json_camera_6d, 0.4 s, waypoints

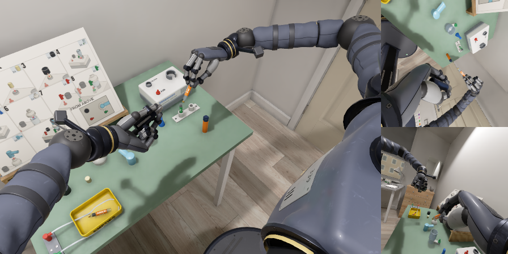R 8 -134 773, -50 85 18, -71 -28 -65, 2, tips 15 38 124, 24 53 125, 6 57 125, -10 43 56, -22 42 51. L -89 -36 632, 68 -64 34, -9 -54 -83, 12, tips 15 -32 124, 23 -60 125, 6 -58 125, -10 -43 56, -22 -42 51. Base. Camera 786, 1 -60 -80
{"right": {"position": [0.008, -0.134, 0.773], "rotation": [0.499, 0.455, -0.737, -0.708, -0.276, -0.650], "gripper": 0.002, "thumb": [0.015, 0.038, 0.124], "index": [0.024, 0.053, 0.125], "middle": [0.006, 0.057, 0.125], "ring": [-0.010, 0.043, 0.056], "little": [-0.022, 0.042, 0.051]}, "left": {"position": [-0.089, -0.036, 0.632], "rotation": [-0.724, -0.538, 0.431, -0.094, -0.543, -0.835], "gripper": 0.012, "thumb": [0.015, -0.032, 0.124], "index": [0.023, -0.060, 0.125], "middle": [0.006, -0.058, 0.125], "ring": [-0.010, -0.043, 0.056], "little": [-0.022, -0.042, 0.051]}, "base": [0.000, 0.000, 0.000]}

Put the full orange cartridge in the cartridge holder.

{"right": {"position": [0.003, -0.121, 0.698], "rotation": [0.599, 0.284, -0.748, -0.490, -0.609, -0.624], "gripper": 0.000, "thumb": [0.015, 0.046, 0.121], "index": [0.023, 0.050, 0.124], "middle": [0.006, 0.052, 0.123], "ring": [-0.010, 0.043, 0.056], "little": [-0.022, 0.042, 0.052]}, "left": {"position": [-0.089, -0.036, 0.632], "rotation": [-0.724, -0.541, 0.427, -0.092, -0.539, -0.837], "gripper": 0.000, "thumb": [0.016, -0.047, 0.120], "index": [0.022, -0.052, 0.122], "middle": [0.007, -0.051, 0.121], "ring": [-0.011, -0.044, 0.055], "little": [-0.021, -0.041, 0.052]}, "base": [0.000, 0.000, -0.001]}
